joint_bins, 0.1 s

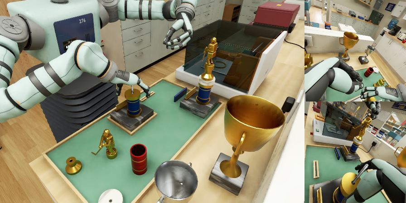R joints 56 55 -35 120 92 -81 64, 467 -91 989, -12 28 -95, 85 53 5, 81, tips 12 -10 103, 18 89 104, 3 89 105. L joints 82 52 -46 92 122 -68 89, 538 13 1143, -38 -79 -48, -91 24 33, 0, tips 13 -31 104, 18 -42 105, 3 -42 105. Torso joints 231. Camera 819 -492 1351, -45 66 -60, 83 56 -1

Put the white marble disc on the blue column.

128 129 129 127 129 128 127 255 128 128 128 128 128 128 128 128 128 128 128 128 128 128 128 128 0 128 127 128 128 128 128 128 128 128 128
